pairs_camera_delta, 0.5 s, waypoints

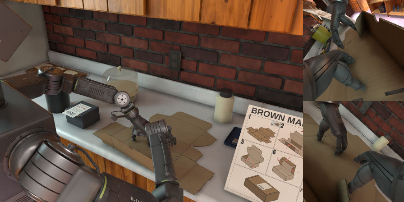R 40 194 1043, -6 83 56, 43 -48 76, 81, tips 11 -9 103, 17 87 105, 4 90 106, -10 90 102, -24 87 87. L -40 173 1136, 1 89 46, -88 -21 42, 68, tips 12 1 105, 17 -79 106, 3 -81 105, -10 -81 102, -23 -81 89. Base. Camera 1589, 0 -89 -46

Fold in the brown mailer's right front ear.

R: position x=-34 y=+15 z=+1 rotation rx=-4.9 ry=+0.3 rz=+0.4 thumb thumb_x=+3 thumb_y=-1 thumb_z=+0 index index_x=+0 index_y=+2 index_z=+0 middle middle_x=+0 middle_y=+0 middle_z=+0 little little_x=+0 little_y=+1 little_z=-1 | L: position x=-2 y=+12 z=+6 rotation rx=-0.1 ry=-0.1 rz=+0.5 grip=-15 thumb thumb_x=+1 thumb_y=-15 thumb_z=+1 index index_x=+0 index_y=+8 index_z=+1 middle middle_x=+1 middle_y=+5 middle_z=+1 ring ring_x=+0 ring_y=+0 ring_z=+0 little little_x=+0 little_y=+0 little_z=+0 | base forward=+0 left=+0 turn_left=+0.0
